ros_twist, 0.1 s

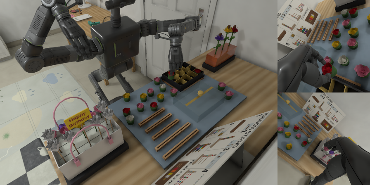R 296 -325 354, 0 0 -100, 99 11 0, 96, tips 15 -12 123, 21 106 124, 4 106 125, -13 107 122, -28 104 102. L 478 73 136, 0 -1 -100, -71 71 -1, 15, tips 15 -25 124, 15 -67 126, 6 -44 70, -10 -41 62, -21 -39 56. Base. Camera 1020 -546 723, -60 42 -67, 62 78 -6

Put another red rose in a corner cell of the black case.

right_twist: {linear: {x: 0.000, y: 0.000, z: 0.000}, angular: {x: 0.00, y: 0.00, z: 0.00}}
right_gripper: {position: 0.096}
right_thumb: {thumb_x: 0.000, thumb_y: 0.000, thumb_z: 0.000}
right_index: {index_x: 0.000, index_y: 0.000, index_z: 0.000}
right_middle: {middle_x: 0.000, middle_y: 0.000, middle_z: 0.000}
right_ring: {ring_x: 0.000, ring_y: 0.000, ring_z: 0.000}
right_little: {little_x: 0.000, little_y: 0.000, little_z: 0.000}
left_twist: {linear: {x: 0.092, y: 0.121, z: -0.009}, angular: {x: 0.00, y: 0.00, z: 0.00}}
left_gripper: {position: 0.000}
left_thumb: {thumb_x: 0.000, thumb_y: 0.000, thumb_z: 0.000}
left_index: {index_x: 0.000, index_y: 0.000, index_z: 0.000}
left_middle: {middle_x: 0.000, middle_y: 0.000, middle_z: 0.000}
left_ring: {ring_x: 0.000, ring_y: 0.000, ring_z: 0.000}
left_little: {little_x: 0.000, little_y: 0.000, little_z: 0.000}
cmd_vel: {linear: {x: 0.000, y: 0.000}, angular: {z: 0.00}}
